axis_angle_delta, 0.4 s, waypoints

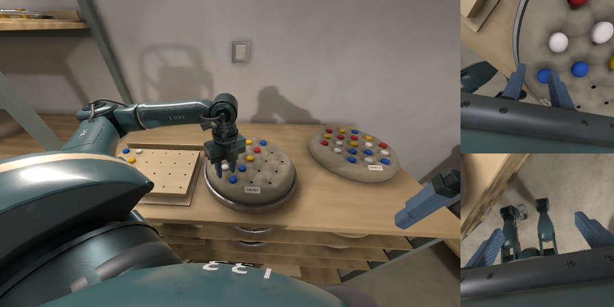R 323 -141 272, 0 0 -100, 0 -100 0, 110. L 364 265 113, -1 0 -100, 92 -39 -1, 36. Base. Head 36 40. Camera 97 50 475, 62 45 -64, 59 -80 0

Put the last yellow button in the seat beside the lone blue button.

right position: 0.0 0.0 0.0
left position: -5.2 15.4 0.2; rotation: 0.50 0.43 -0.75 0.1; gripper: 4.2
base: 0.0 0.0 0.0
